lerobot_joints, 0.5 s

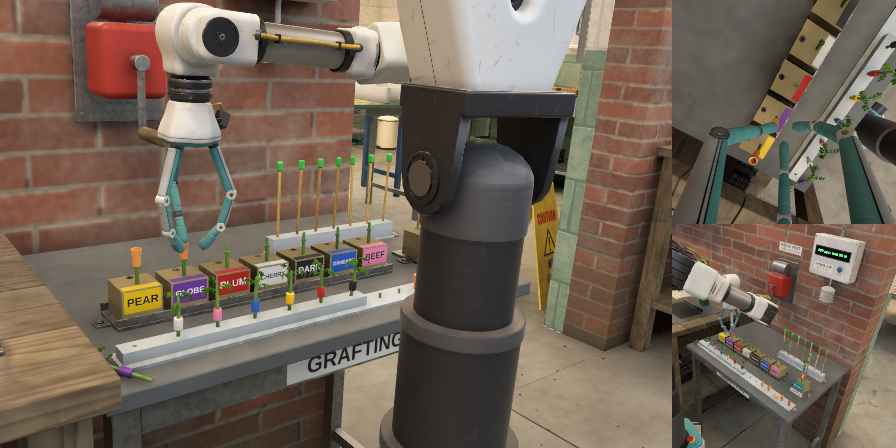R joints 61 8 -89 103 59 -93 -93, 435 136 117, 2 1 -100, -99 -12 -3, 26, tips 0 -18 200, 18 11 200, -17 10 199. Torso joints 463. Camera -445 414 401, 83 -49 -27, -50 -86 5
{"j1.pos": 60.6, "j2.pos": 8.1, "j3.pos": -89.2, "j4.pos": 102.6, "j5.pos": 59.2, "j6.pos": -92.6, "j7.pos": -93.3, "grip.pos": 15, "thumb_x.pos": 0.0, "thumb_y.pos": -18.0, "thumb_z.pos": 199.7, "index_x.pos": 17.7, "index_y.pos": 10.6, "index_z.pos": 199.8, "middle_x.pos": -17.4, "middle_y.pos": 10.4, "middle_z.pos": 199.5, "t1.pos": 463.1}

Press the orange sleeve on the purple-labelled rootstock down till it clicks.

{"j1.pos": 61.2, "j2.pos": 19.3, "j3.pos": -86.6, "j4.pos": 115.1, "j5.pos": 62.5, "j6.pos": -95.6, "j7.pos": -93.2, "grip.pos": 17, "thumb_x.pos": 0.0, "thumb_y.pos": -22.2, "thumb_z.pos": 200.3, "index_x.pos": 18.3, "index_y.pos": 10.9, "index_z.pos": 199.1, "middle_x.pos": -17.3, "middle_y.pos": 10.7, "middle_z.pos": 199.4, "t1.pos": 463.2}
